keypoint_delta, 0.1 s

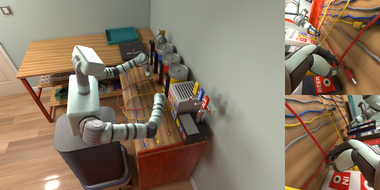R 133 1061 922, 33 94 9, -27 0 96, 9, tips 11 28 104, 21 49 105, 6 50 106. L 62 1057 1209, 34 94 6, -19 0 98, 10, tips 13 -27 104, 20 -49 105, 6 -50 105. Base. Camera 1114, -1 72 69, 100 1 0

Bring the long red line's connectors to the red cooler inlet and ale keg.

R500501500498500509502500491t505524490i497485494m499490496 L500501500502500490499500510t502476490i498511496m499512494 B500500500
